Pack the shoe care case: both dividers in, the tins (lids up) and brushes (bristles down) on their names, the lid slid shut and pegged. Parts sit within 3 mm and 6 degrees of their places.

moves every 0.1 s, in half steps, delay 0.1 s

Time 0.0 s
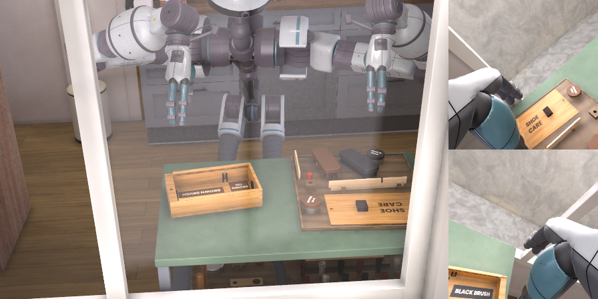C528 R466677640500600500484500401119t521486652i530630654m506630655e383668727 L599680654500600500516500599119t522514652i530370654m506370654e670694742

hold
Le503492506
Le506484511
Le509478517
Le509478517
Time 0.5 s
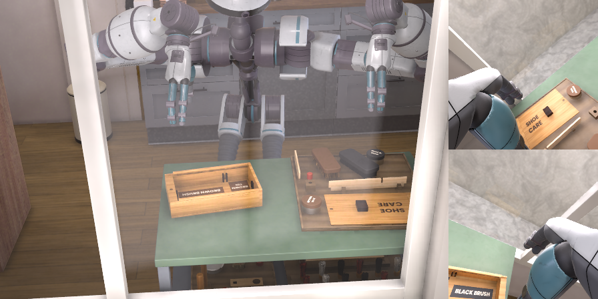C528 R466677640500600500484500401119t521486652i530630654m506630655e383668727 L599680654500600501516499599119t522514652i530370654m506370654e671691744

Le507476515
Le509478517
Le509480517
Re500500500 Le507480515
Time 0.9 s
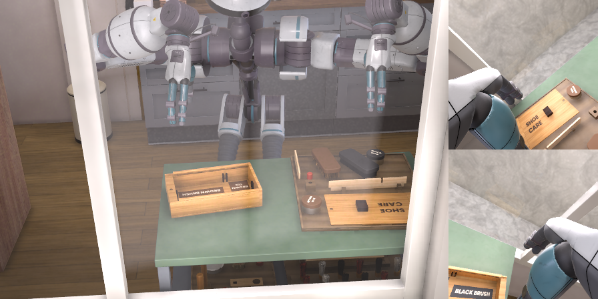C528 R466677640500600500484500401119t521486652i530630654m506630655e383668727 L599680654500600501516499599119t522514652i530370654m506370654e673687747

Re500502500 Le506482514
Le503484514
Le503482514
hold
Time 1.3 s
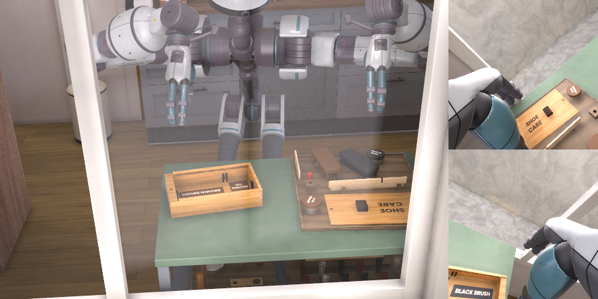C528 R466677640500600500484500401119t521486652i530630654m506630655e383668727 L599680654500600501516499599119t522514652i530370654m506370654e673684749

Le503484511
Le503484511
Le505482515
hold
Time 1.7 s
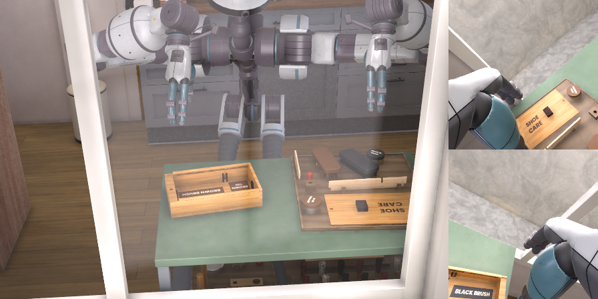C528 R466677640500600500484500401119t521486652i530630654m506630655e383668727 L599680654500600501516499599119t522514652i530370654m506370654e674681751

Le502484510
hold
Le503482514
hold
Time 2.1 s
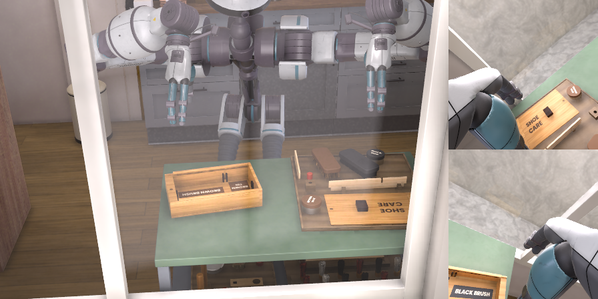C528 R466677640500600500484500401119t521486652i530630654m506630655e383668727 L599680654500600501516499599119t522514652i530370654m506370654e675677753

Le503482514
L499500499
Le500482508
hold
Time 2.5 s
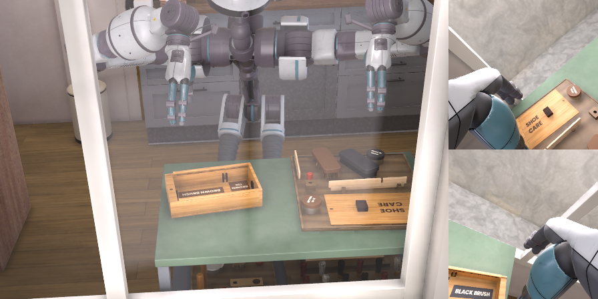C528 R466677640500600500484500401119t521486652i530630654m506630655e383668727 L599680654500600501516499599119t522514652i530370654m506370654e675675755

hold
hold
hold
R492504506500496500500 L500514497t500499500i500501500m500502500
R480508515500492500500 L500530494500496500500t500495501i500505501m500505500
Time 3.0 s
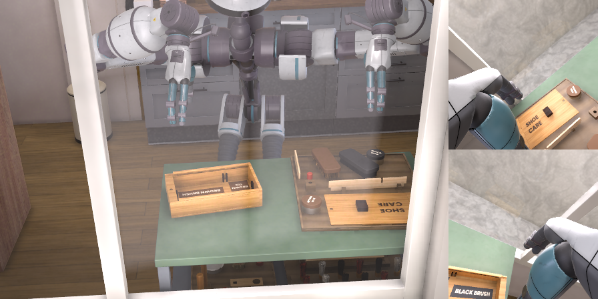C528 R466677640500600500484500401119t521486652i530630654m506630655e383668727 L599680654500600501516499599119t522514652i530370654m506370654e675673755

R462514525500484500500 L497558489500492500500t500492501i500508501m500508500e504528499
R448520536500476500500 L495578485500490500500t500490501i500509501m500510500
R433528547501468499500e425534569 L495600479500488500500t500490500i500510500m500511500
R425532552501464499500 L495608476499488499500t500490500i500510500m500511500
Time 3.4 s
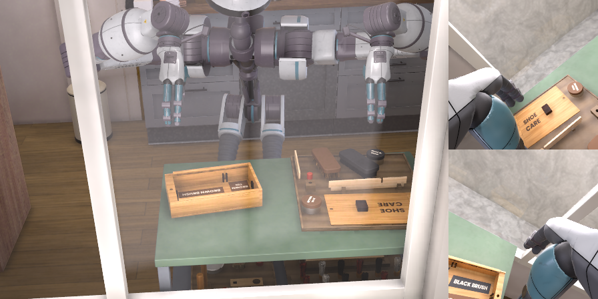C528 R458681646499600499498499400119t521486652i530630654m506630655e371674737 L598693651500600501510499599103t522504653i530381655m506380654e676679756

R419530555501462499500 L494616477499486499500t499490500i500510500m500511500
R420532557501462499500 L494616477497486500500t500489500i500510500m500511500
R419532555501462499500 L495610479497488500500t500489500i500511500m500511500
R419534555501462499500e442536594 L497600480499490499500t500489500i500510500m500511500e499512496
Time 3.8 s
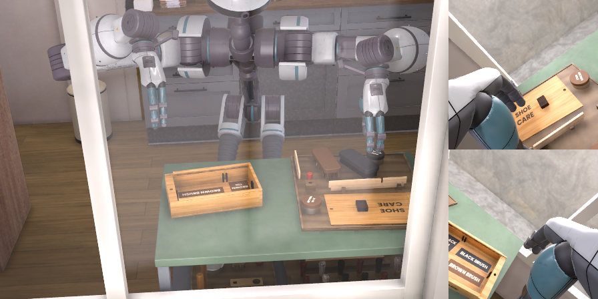C528 R442687657499600499524500403119t521486652i530630654m506630655e357683754 L597716646500600500501500600076t521491653i530394655m506394654e676684755

R418534557501462499500e449530593 L497574486500492500500t500490500i500510500m500511500e498502493
R418532557501462499500e455530593 L498548493t500490500i500511500m500511500
R418532557501462499500e463524587 L499522499t500491500i500511500m500511500
R420532557501462499500 Lt500491500i500511500m500511500
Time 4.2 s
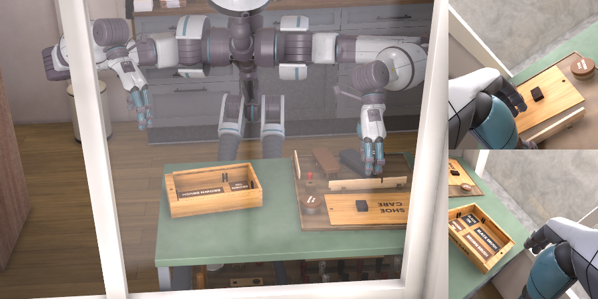C528 R426694668500600499549500413119t521486652i530630654m506630655e348689774 L597730644500600500496500600050t521478653i530408655m506408654e676685754

R426530551501464499500 Lt500491500i500511500m500511500
R434528545503468500500 Lt500490500i500506500m500505500
R451520531503478500500 Lt500499499i500503499
R469512520503486500500 Lt501488497i500510497m500505498
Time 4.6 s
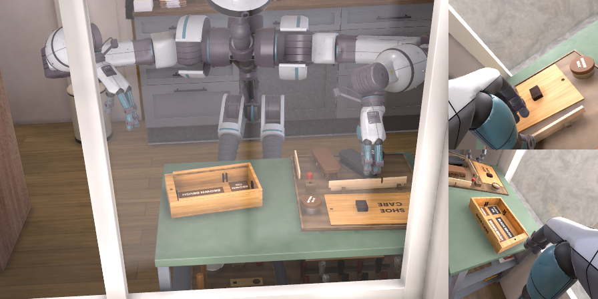C528 R411700679500600499569500427119t521486652i530630654m506630655e344692787 L597730644500600500496500600028t521467653i530419655m506419655e676685754

R486506509 Lt500499500i500502500m500502500
Lt500499501
R500500500 Lt500501501i500499501m500500501
R500500500500500500500 Lt501486496i500509497m500505498
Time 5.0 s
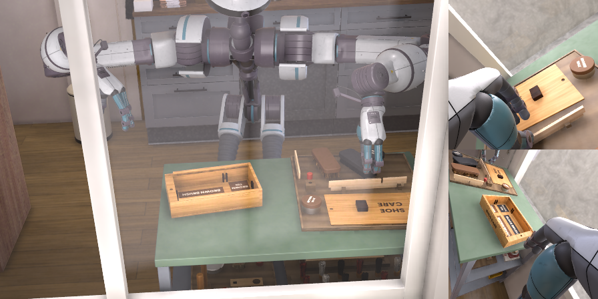C528 R409701680500600500572500430119t521486652i530630654m506630655e343693788 L597730644500600500496500600023t522465653i530422655m506421654e676685754

L500502500t500499500i500499500m500499500
L501510501m500498500
L503524503500498500500m500497501
L503544503
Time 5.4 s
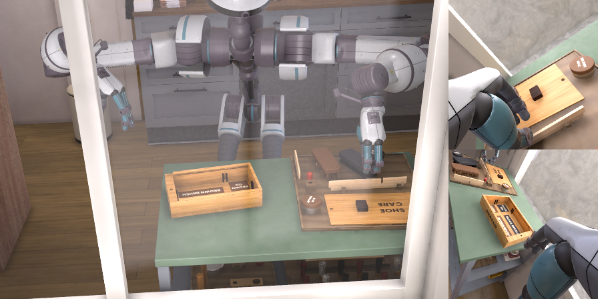C528 R409701680500600500572500430119t521486652i530630654m506630655e343693789 L597732644501600500496500600020t522462653i530422654m506421654e676686755

L501556504
L501552504
L501536501499498499500
L500518500
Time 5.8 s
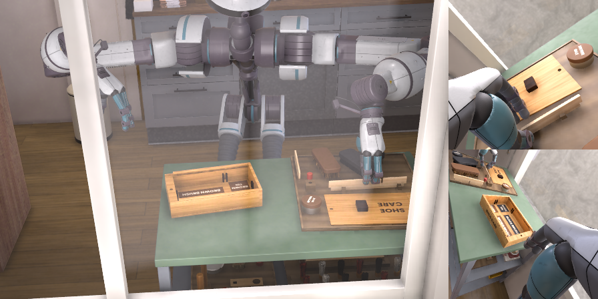C528 R409701680500600500572500430119t521486652i530630654m506630655e343693788 L597742645501600500495500600022t522463653i530421654m506421654e676688755

L500506500500500500500
hold
Lt500499500i500501500m500501500
Lt500496500i500504500m500505500
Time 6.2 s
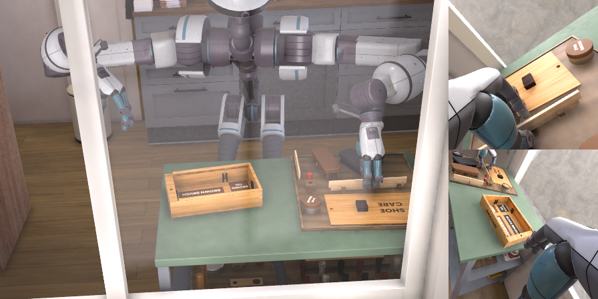C528 R409701680500600500572500430119t521486652i530630654m506630655e343693789 L597743645501600500495500600022t521463653i530421654m506421654e676688755

Li500505500
Lt500496500i500505500m500505500
Lt500496500i500505500m500505500
Li500505500m500505500
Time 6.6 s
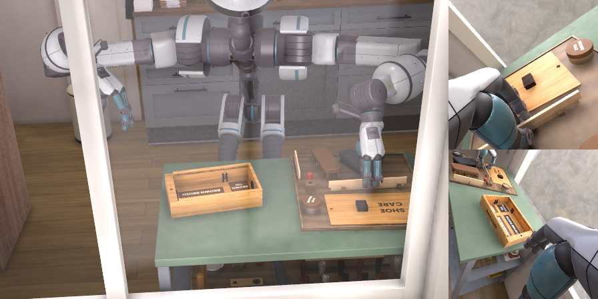C528 R409701680500600500572500430119t521486652i530630654m506630655e343693788 L597743645501600500495500600012t522459653i530427655m506426654e676688756

Lt500496500i500505500m500505500
Lt500496500i500505500m500505500
Lt500496500i500505500m500505500
Lt500499500i500502500m500501500
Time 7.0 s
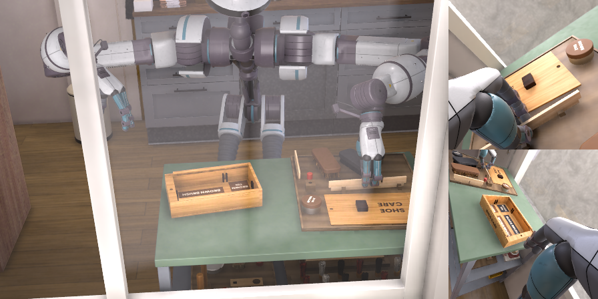C528 R409701680500600500572500430119t521486652i530630654m506630655e343693788 L597743645501600500495500600003t522455653i530432655m506432655e676688756

Lt500494498i500504498m500501499
Lt501488496i500507497m500503498
Lt501486495i500509496m500504497
Lt501486496i499510497m500505498
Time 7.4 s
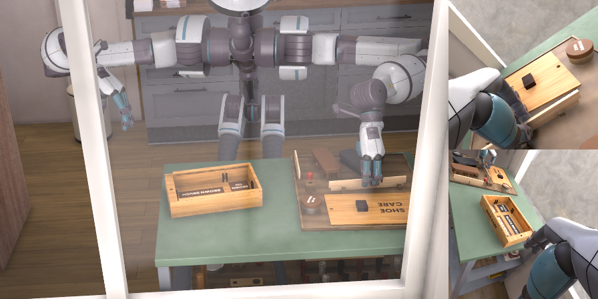C528 R409701680500600500572500430119t521486652i530630654m506630655e343693788 L597743645501600500495500600001t522454653i530433655m506433655e676688756

Lt501487496i499510496
hold
hold
L500488500
L500470500
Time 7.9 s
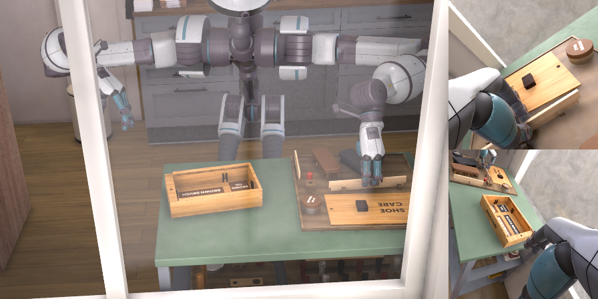C528 R409701680500600500572500430119t521486652i530630654m506630655e343693789 L597743645501600500495500600000t522454653i529433655m506433655e676688756

L494442500
L483424500
L453422499
L422436497501498499500e472460443
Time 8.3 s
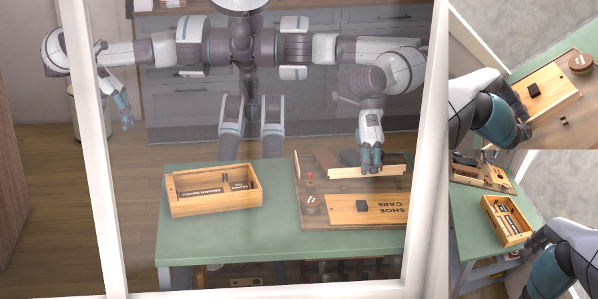C528 R409701680500600500572500430119t521486652i530630654m506630655e343693788 L595731645501600499495501600000t522454653i529433654m506433655e676686755

L399462495
L388484495500496500500
L384500497
L384502497500498500500e443470415
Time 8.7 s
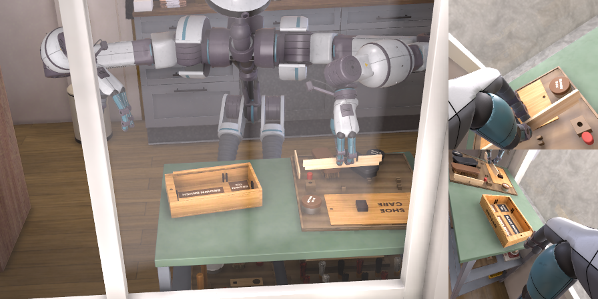C528 R409701680500600500572500430119t521486652i530630654m506630655e343693788 L572724644501600500493500600000t522454653i529433654m506433655e666678736

L384500497499498499500e432464412
L383500495497498500500e431468416
L384500497499498501500e425472419
L384500497499496501500e416472420
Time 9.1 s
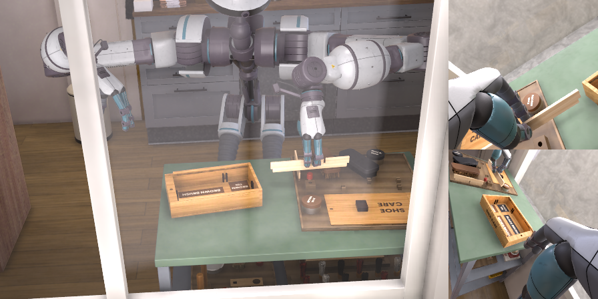C528 R409701680500600500572500430119t521486652i530630654m506630655e343692789 L548725643501600499491501600000t522453653i529433654m506433655e652671719

L384500497e414476422
L384500497500498500500e408480425
L384500497500498500500e405478431
L385500498e398480435
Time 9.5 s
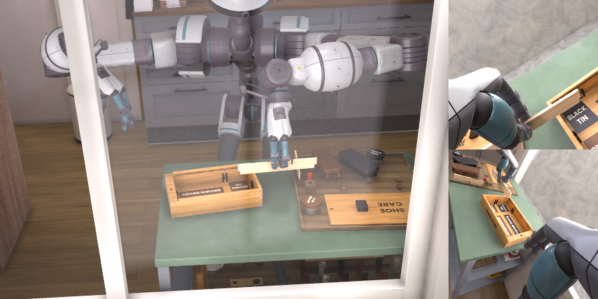C528 R409701680500600500572500430119t521486652i530630654m506630655e343693788 L524725643501600499489501599000t522453653i529433654m506433655e633666704

L385500498499498501500e398484441
L385500498499496501500e393490444
L384500497e390488450
L387504496e389488457
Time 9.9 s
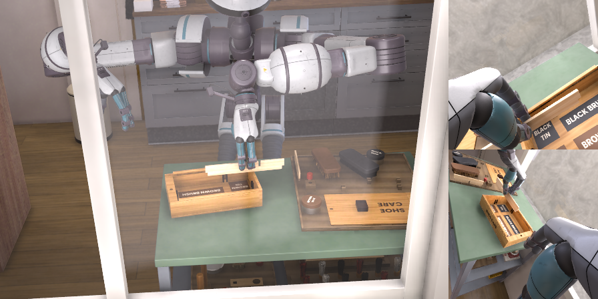C528 R409701680500600500572500430119t521486652i530630654m506630655e343692788 L504725643501600498487502599000t522453653i529433654m506433655e617664695

L401516496497498500500
L422532497
L456538499
L484532499
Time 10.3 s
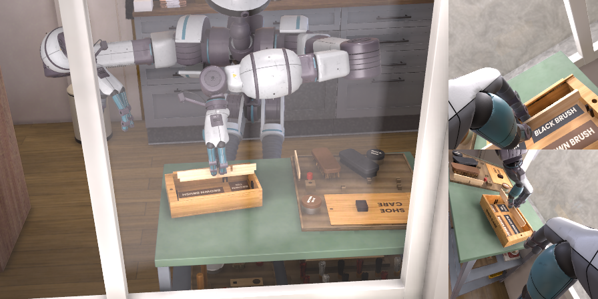C528 R408701680500600500571500430119t521486652i530630654m506630655e343693789 L484730642502600498486503599000t522453653i529433654m506433655e595665686

L500518500
hold
hold
hold
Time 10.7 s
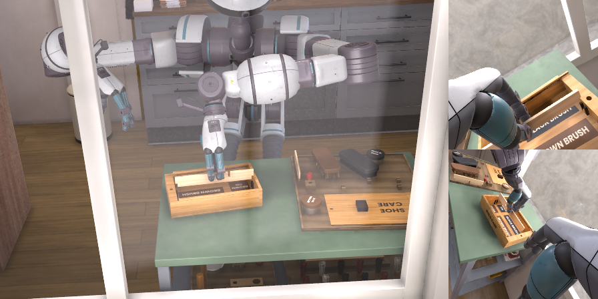C528 R409701680500600500572500430119t521486652i530630654m506630655e343693789 L484732642501600497486503599000t522453653i529433654m506433655e595667686

hold
L499502501501498499500
L497502506
L496506504
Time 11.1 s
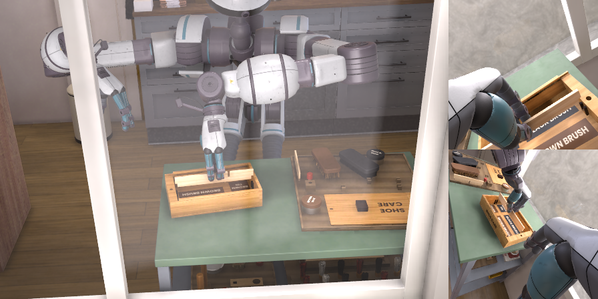C528 R409701680500600500572500430119t521486652i530630654m506630655e343693789 L484732642502600498485503599000t522453653i529433654m506433655e594667686

L499510501
L500512500e500500500
L501512501
L501510501
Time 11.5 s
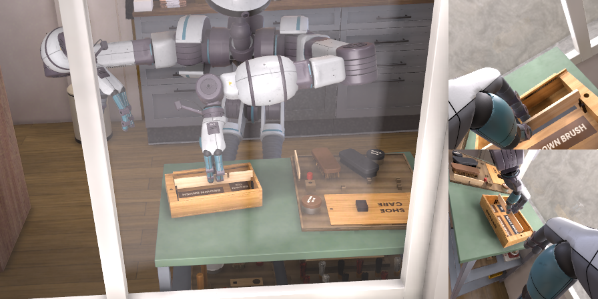C528 R409701680500600500572500430119t521486652i530630654m506630655e343693788 L484735643502600498485503599000t522453653i529433654m506433655e593667685

L503510500
L503512500
L500512500
L500512500
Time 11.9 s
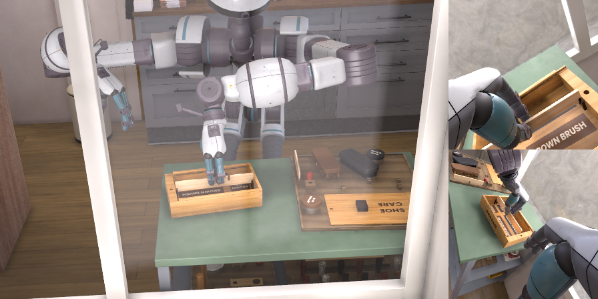C528 R409701680500600500572500430119t521486652i530630654m506630655e343693788 L484737643502600498485502599000t522453653i529433654m506433655e594668685

L500512500t500487496i500509497m501505497
L500512500
L500512500
L500512500
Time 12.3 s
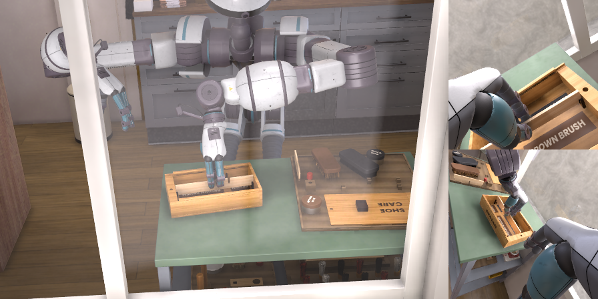C528 R409701680500600500572500430119t521486652i530630654m506630655e343693788 L484739643502600498485503599000t522453653i530433655m506433654e593670685

L500514500
L499512501
L499512501
L500510500e500500500
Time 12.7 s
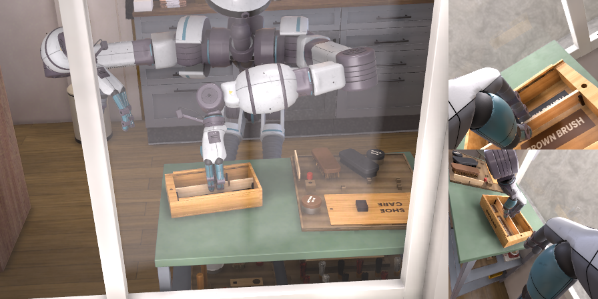C528 R409701680500600500572500430119t521486652i530630654m506630655e343693788 L484742643502600498485502599000t522453653i530433655m506433654e593671684

L500512500e500500500
L500510500e500498500
L500508500e496504499
L500504500
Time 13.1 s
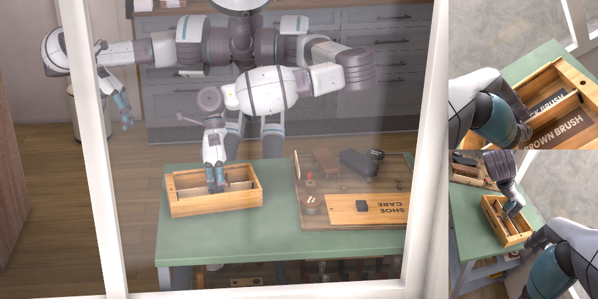C528 R409701681500600500572500430119t521486652i530630654m506630655e343693788 L484744643502600498485503599000t522453653i530433655m506433654e593671684

L500500500
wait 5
Lt501491497i500507497m500503498
Lt500497499i500502499m500501499
Lt500501500i500499500m500499500
hold
Lt500501500i500499500m500499500
Lt500501500i500499500m500499500
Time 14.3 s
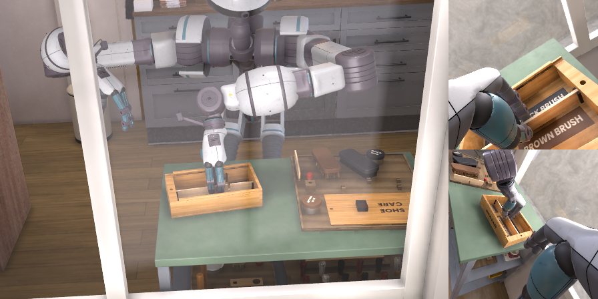C528 R409701680500600500572500430119t521486652i530630654m506630655e343693788 L484744643502600498485503599004t522456653i530431655m506431654e593672684

Lt500503500i500497500m500497500
Lt500506500i500492500m500493500
Li500493500
Lt500502500
hold
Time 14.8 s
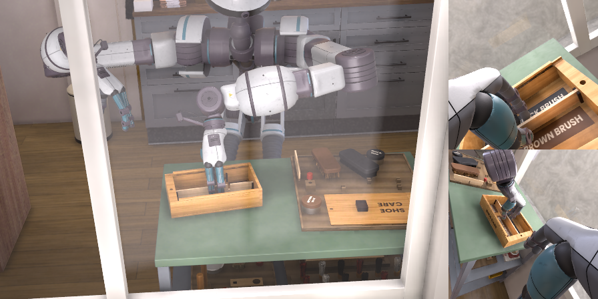C528 R409701680500600500572500430119t521486652i530630654m506630655e343693788 L484744643502600498485503599016t521460653i530424655m506424654e593672684

hold
L500498500
L500488500
L500470500
L500442500e502468507
L504424501500502500500t500501500i500499500m500498500e509460511
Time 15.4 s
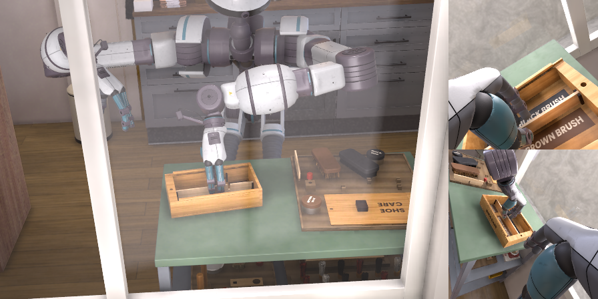C528 R409701680500600500572500430119t521486652i530630654m506630655e343693789 L484740643502600498485503599016t522460653i530423655m506424654e594669685

L516424507500512500500t500503500i500497500m500497500e533462518
L531444514501524499500e558476523
R501498499 L544466518501532501500
L551488519501536501500m500499500
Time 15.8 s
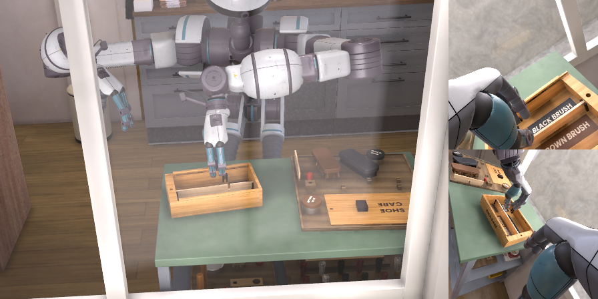C528 R408701680500600500572500430119t521486652i530630654m506630655e343693789 L487727644502600497493503600021t521462653i530421655m506422654e599663688

L553500520503540500500
L553500520501540499500
L551502522500540500500e586514541
L551500522501538501500
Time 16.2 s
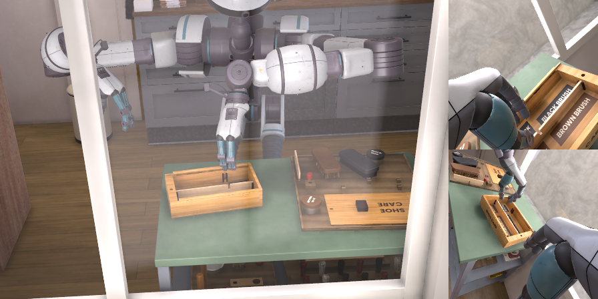C528 R409701680500600500572500430119t521486652i530630654m506630655e343693789 L498726649502600498524502597022t521463653i530421655m506421654e621667696

L551498522501538501500
L553500520503540500500
L553502520503540500500
L551500519503538500500
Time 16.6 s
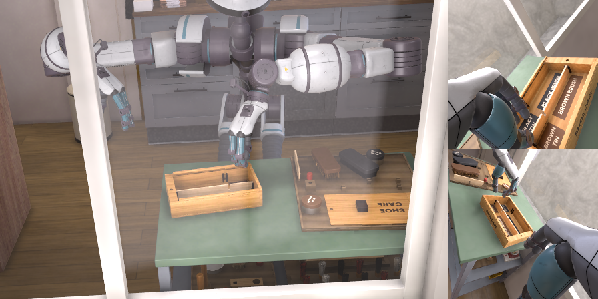C528 R409701680500600500572500430119t521486652i530630654m506630655e343692789 L509726653501600498550501587022t521463653i530421655m506421654e637671706

L550500520501538501500e562518548
L551500522503540500500e555514547
L553500520503540500500e552514547
R500500500 L553500520503538500500
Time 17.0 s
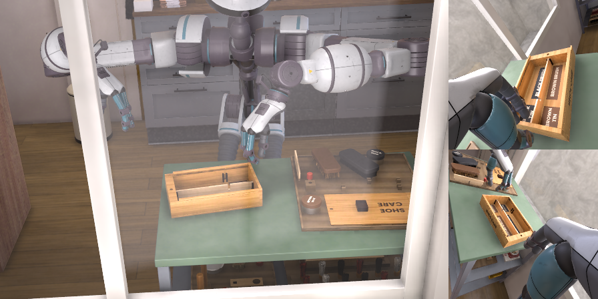C528 R409701680500600500572500430119t521486652i530630654m506630655e343693789 L519725658501600498572501570022t521463653i530421655m506421654e649674715

L553500520503538500500
L550500520503540500500
L550500520503540500500
L550500520501538499500
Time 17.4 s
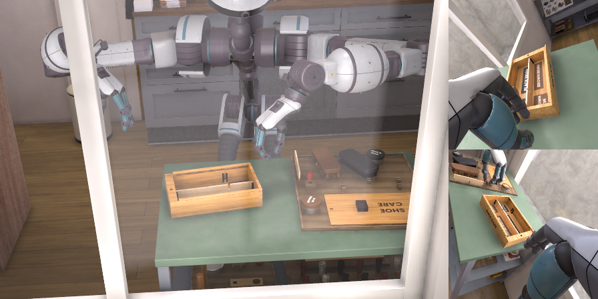C528 R409701680500600500572500430119t521486652i530630654m506630655e343693789 L528725661500600499586501550022t521463653i530421655m506421654e655678722

L553500520501538499500
L553500520503540500500
L551500522504540499500e520508522
L550506520504538499500
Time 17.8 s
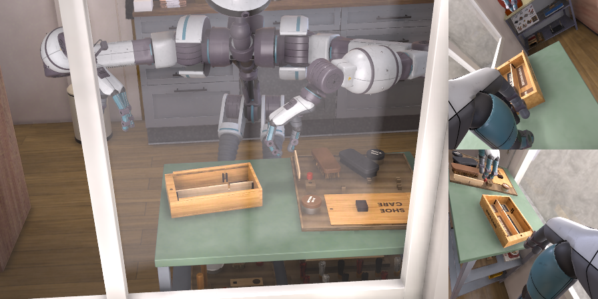C528 R409701680500600500572500430119t521486652i530630654m506630655e343693789 L539725666500600499597501525022t521463653i530421655m506421654e661682728

L541524518503532497500
L534542514503526497500
L520544508501516499500
L509534503
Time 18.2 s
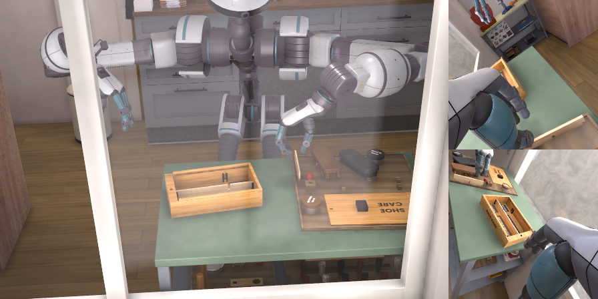C528 R409701680500600500572500430119t521486652i530630654m506630655e343693789 L548730670500600500600500500022t521463653i530421655m506421654e665686733

hold
L500506500
hold
L500500500
